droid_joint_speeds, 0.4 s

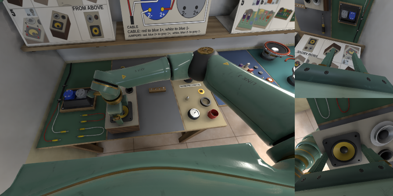R joints 81 -5 -98 90 -136 100 -25, 346 101 122, 0 0 -100, 100 3 0, 104. L joints 120 -5 87 56 -45 -130 -3, 578 422 473, 23 -11 -97, 3 99 -11, 53. Torso joints 358. Base. Head -5 59. Camera 126 -5 596, 51 -4 -86, -9 -100 0

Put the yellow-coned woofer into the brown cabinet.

[-0.01, 0.00, 0.00, 0.00, 0.00, -0.01, 0.00, 0.00, 0.00, 0.00, 0.00, 0.00, 0.00, 0.00, 0.00, 0.51, 0.000, 0.000, 0.000, 0.000, 0.00, 0.00]
